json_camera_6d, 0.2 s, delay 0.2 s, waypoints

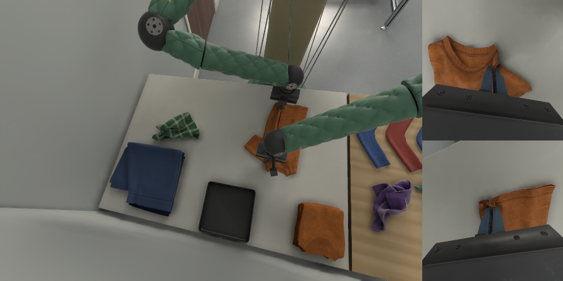R 326 -163 941, 13 35 93, 94 24 -22, 5. L 245 81 862, 12 35 93, -94 -25 22, 5. Base. Camera 881, -13 -35 -93
{"right": {"position": [0.326, -0.163, 0.941], "rotation": [0.304, -0.904, 0.302, 0.944, 0.242, -0.224], "gripper": 0.005}, "left": {"position": [0.245, 0.081, 0.862], "rotation": [-0.304, 0.904, -0.299, -0.944, -0.245, 0.219], "gripper": 0.005}, "base": [0.000, 0.000, 0.000]}

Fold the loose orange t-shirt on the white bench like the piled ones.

{"right": {"position": [0.338, -0.171, 0.910], "rotation": [0.303, -0.903, 0.304, 0.944, 0.241, -0.224], "gripper": 0.007}, "left": {"position": [0.255, 0.072, 0.829], "rotation": [-0.291, 0.908, -0.302, -0.948, -0.231, 0.219], "gripper": 0.007}, "base": [0.000, 0.000, 0.000]}
